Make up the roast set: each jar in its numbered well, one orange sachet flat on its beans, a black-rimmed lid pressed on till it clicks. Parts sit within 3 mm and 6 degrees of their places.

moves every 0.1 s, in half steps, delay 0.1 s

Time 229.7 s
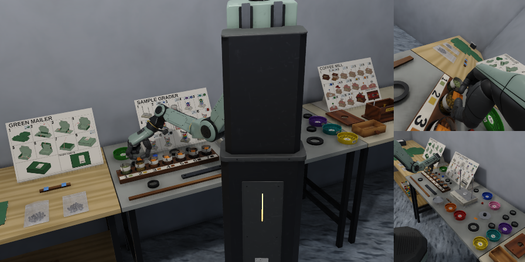C524 R412706655486599495406485470005t523537628i524570631m508552586r486548577e506648610

hold
hold
R506498499
R508498498
hold
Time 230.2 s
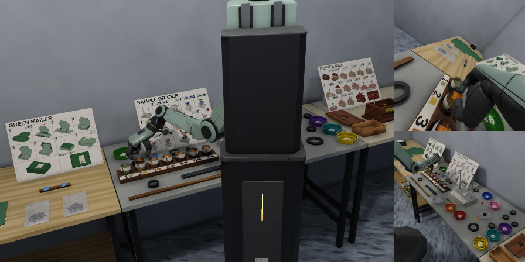C524 R412706655486599495406485470005t523537628i524570631m508552586r486548577e506648609

hold
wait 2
R500500500i500499500
Rt500499500i500501500
hold
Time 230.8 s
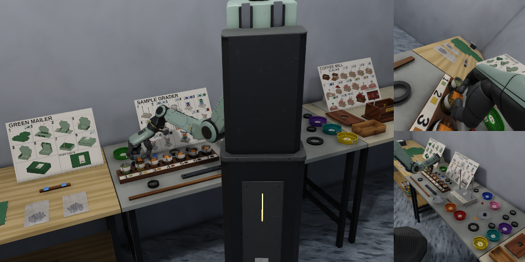C524 R413706655486599495406485470005t523537628i524570631m508552586r486548577e506649609

Rt500498500i500502500
Rt500496500i499506499m500500501r500500501
Rt500494500i499509499m500500502r500500502
Rt499496500m500500502r500500502
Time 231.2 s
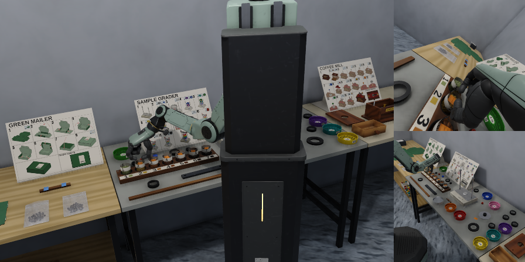C524 R412706655486599495406485470011t523534628i524575631m508552587r486548577e506649609

Rt499500500m500500502r500500502
hold
hold
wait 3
R500496500
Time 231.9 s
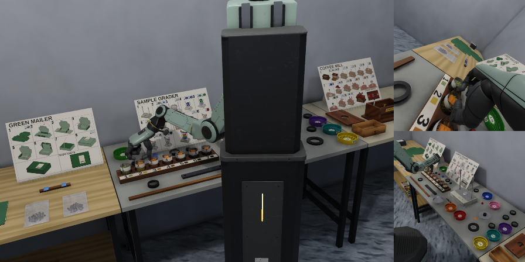C524 R412706655486599495406485470015t522532628i523580630m508552589r486548580e506649609

R500490500
R495482504
R488474512
R481472519
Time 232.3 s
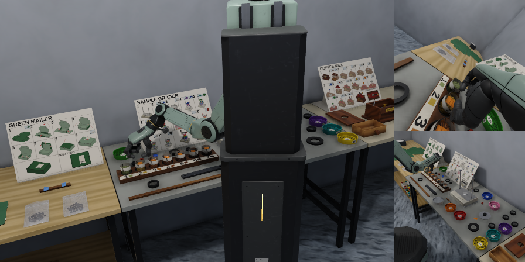C524 R411702656486599495406485470015t522532628i523580630m508552589r486548580e505647610

R479480522
R482486517
R493494507
hold
